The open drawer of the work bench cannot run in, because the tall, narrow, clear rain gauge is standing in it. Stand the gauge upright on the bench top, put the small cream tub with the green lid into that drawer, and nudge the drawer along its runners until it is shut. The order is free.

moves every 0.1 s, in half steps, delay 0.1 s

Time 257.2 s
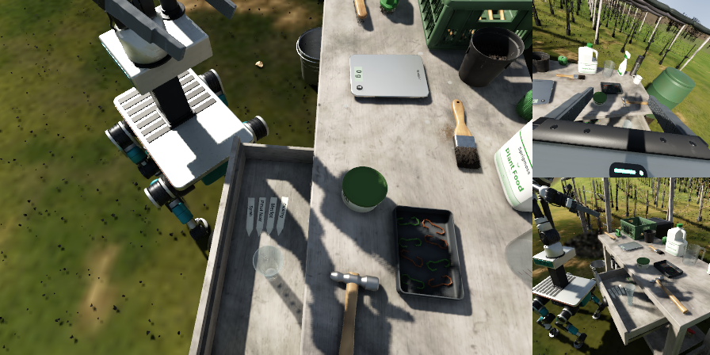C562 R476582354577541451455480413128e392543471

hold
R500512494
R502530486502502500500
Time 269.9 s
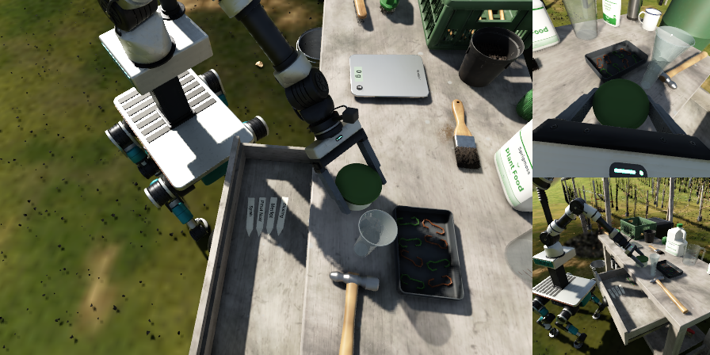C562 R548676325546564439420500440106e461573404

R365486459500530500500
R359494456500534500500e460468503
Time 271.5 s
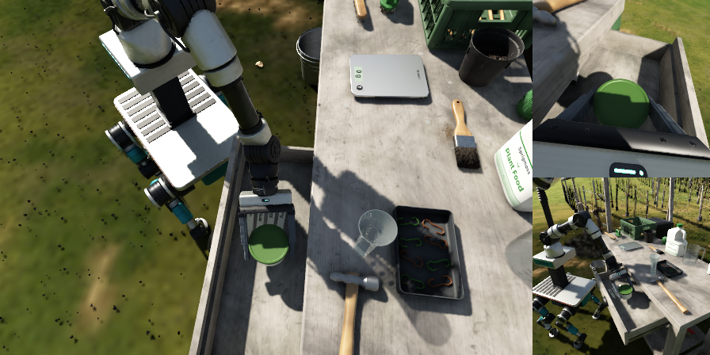C562 R492715300502564423400500497106e459591387

R500548490
R500532494
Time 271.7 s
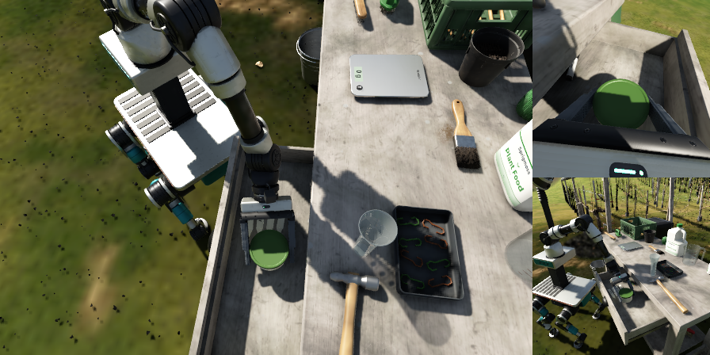C562 R492721298502564423400500498106e460597385

R500516498
hold
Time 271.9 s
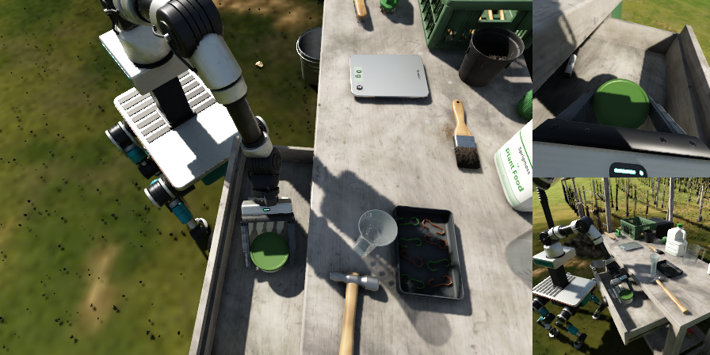C562 R492723298502564423400500497106e461600384

hold
R500504502500500500522
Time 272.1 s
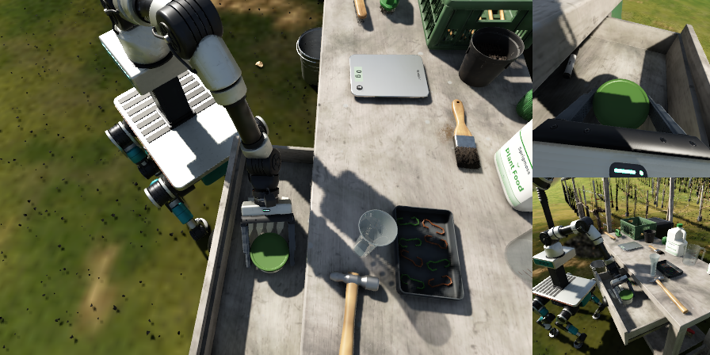C562 R492723298502564423400500497106e461601383

hold
hold
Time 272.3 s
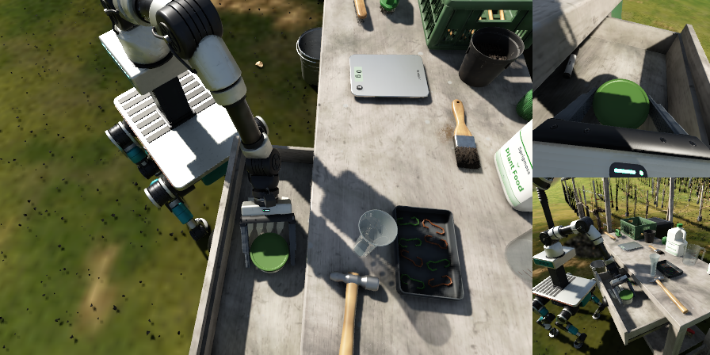C562 R492724298503564423400501497121e461601383

R500500500
R500496500
R500482500
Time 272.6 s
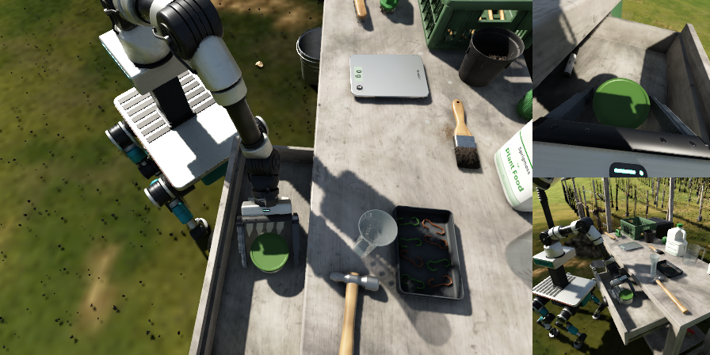C562 R492724298502564423400501497128e461601383

R500462500
R498434500
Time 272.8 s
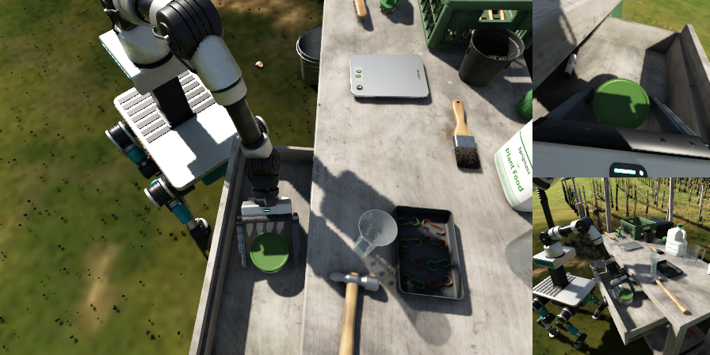C562 R492723298502564423400500497128e461601383

R496412502500498500500
R484394512500488500500
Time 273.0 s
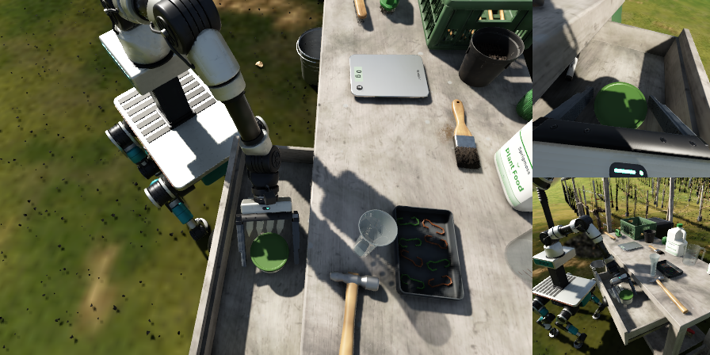C562 R492719298503564423400501497128e460597384

R471388523500478500500
R449396539500468500500e402384514
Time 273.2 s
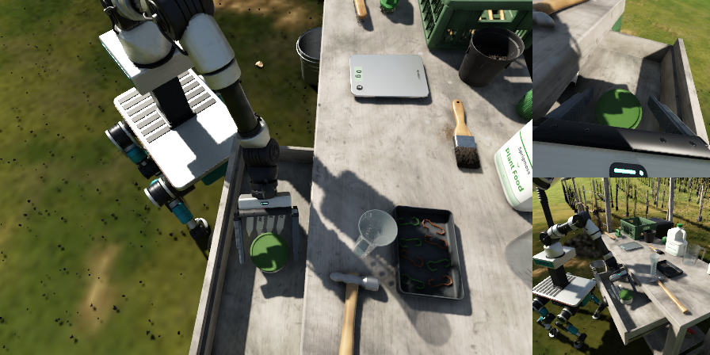C562 R492710298504564423400501495128e457590386

R433412552498462500500e362396495
R420436562498458498500e331418476
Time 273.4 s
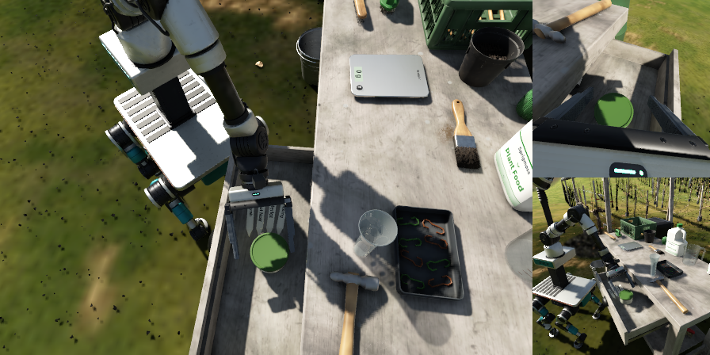C562 R488701301510564424401500487128e450580388

R418456566498456498500e311444469
R420472568498454498500e307466471
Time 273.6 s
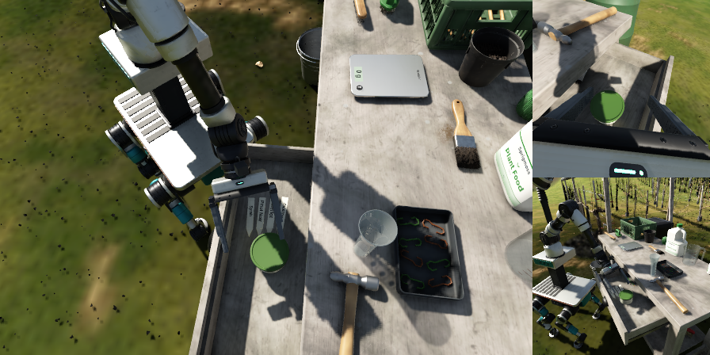C562 R482695306519563425403500476128e438572387

R420482568498452498500e305486477
R422490568498452496500e302502485
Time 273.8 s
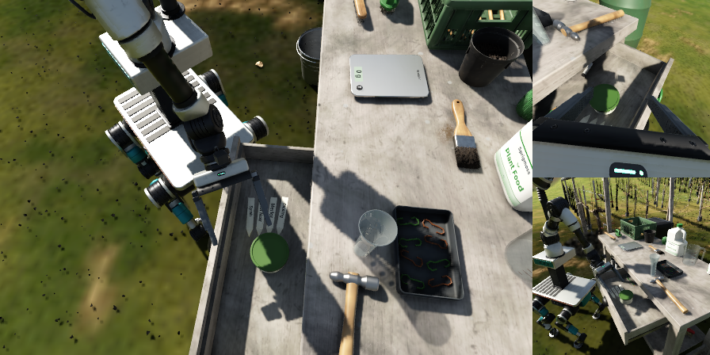C562 R475692312528563428407500464128e422568384

R422496568498452496500e296516497
R422500568498452496500e296530511
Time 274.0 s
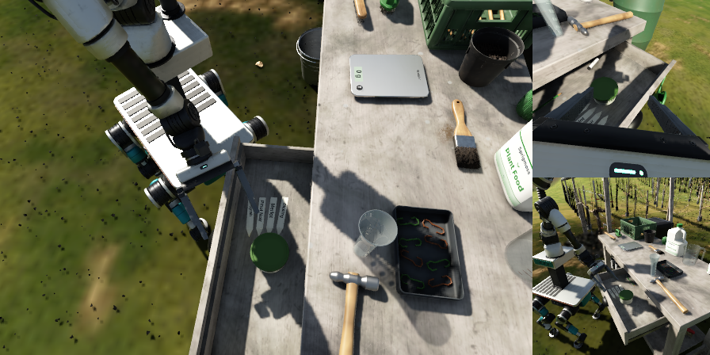C562 R468691317538563432413500452128e406568383

R420504568496454496500e303536527
R420514568496454496500
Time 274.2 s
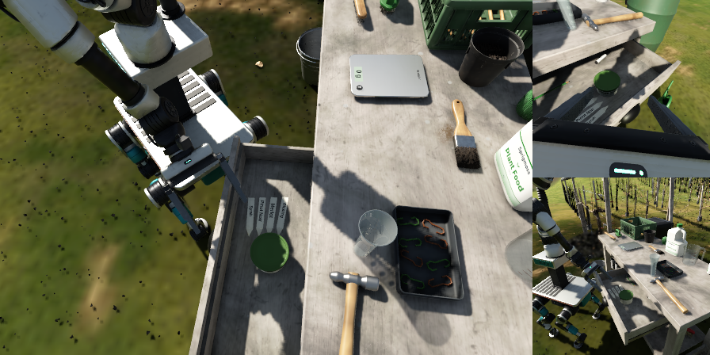C562 R462691323547562437420501440128e390569383

R422530570496454496500
R430556566498452498500
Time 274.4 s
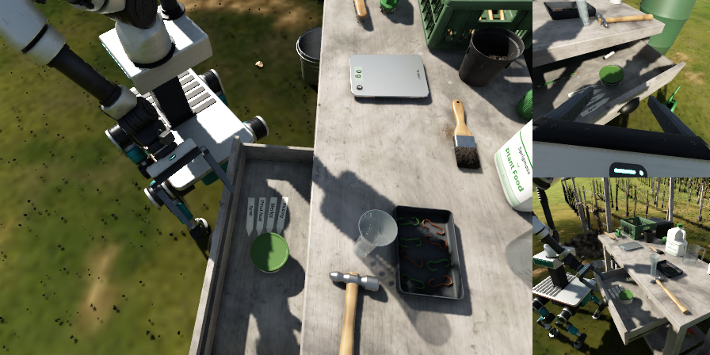C562 R455692328555561443428501430128e375572386

R443580559498454498500
R465604545498458498500
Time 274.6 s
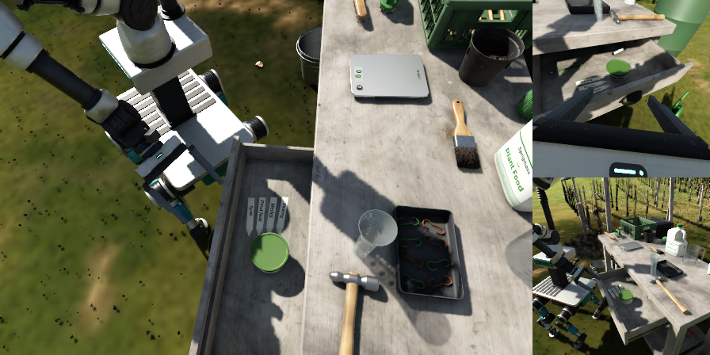C562 R449695334563560451438501421128e360579389

R485618532498462498500e363712531
R504616518498470498500
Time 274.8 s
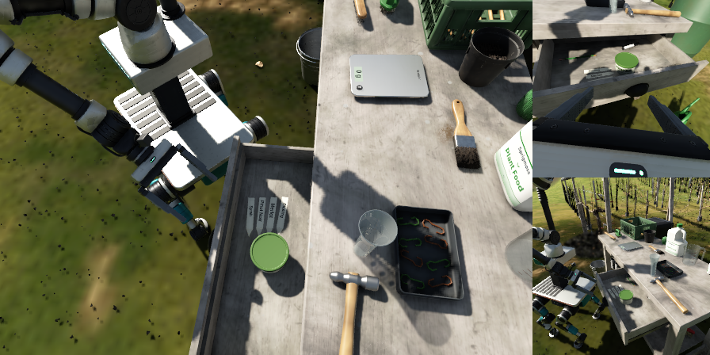C562 R445703338569560459449501414128e346592391

R512608506498480500500
R514586502
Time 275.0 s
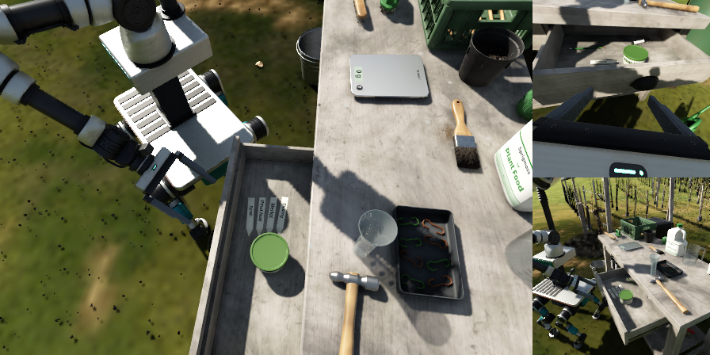C562 R445713340573559466457500410128e336610394

R512564500
R506538500
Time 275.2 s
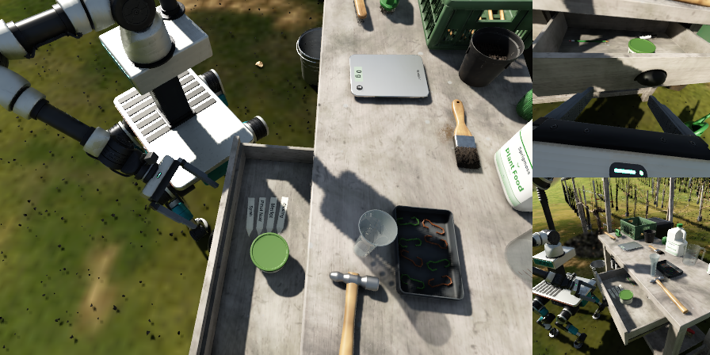C562 R446721341575559468461500408128e334622394

hold
R500506500
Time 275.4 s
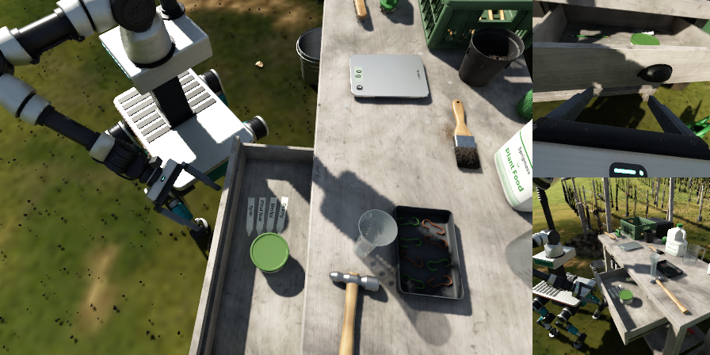C562 R447725341575559469461500408128e335625392

hold
hold
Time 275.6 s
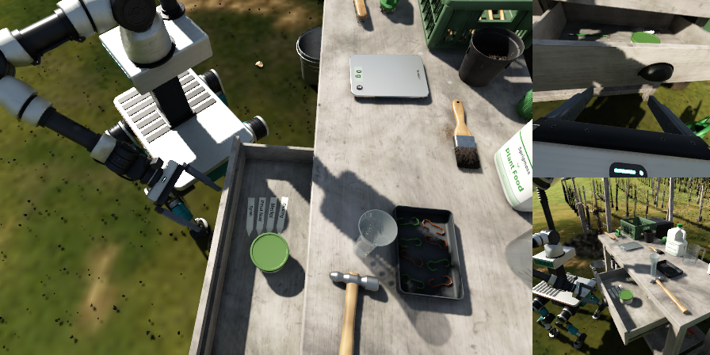C562 R447726341575559469461500408128e335625392

R500500500500498500500
hold
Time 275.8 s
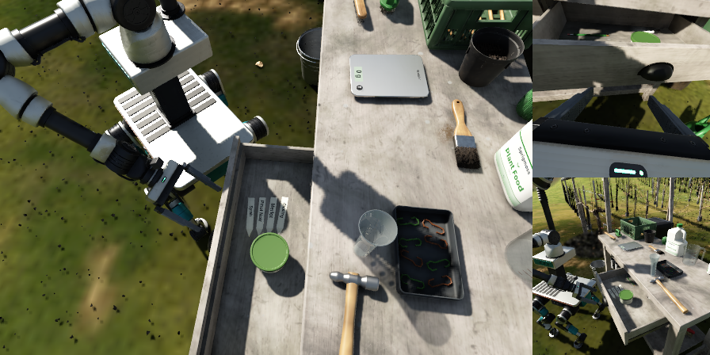C562 R447726341574559468461500408128e335625392

hold
hold
